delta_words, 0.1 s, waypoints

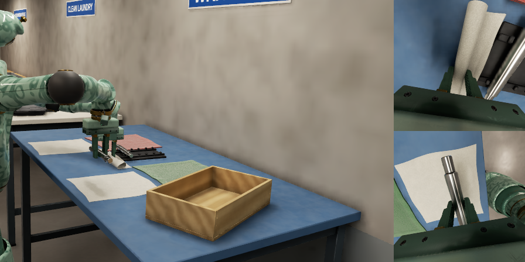R -304 376 1387, 0 100 0, -84 0 -55, 23. L -341 475 1726, 1 100 -1, 85 0 53, 26. Base. Camera 496, 1 20 98, 100 -6 0

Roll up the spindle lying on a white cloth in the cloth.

R up 2 away 1 close 10 L left 10 up 2 near 7 ccw 1 close 10 B500500500
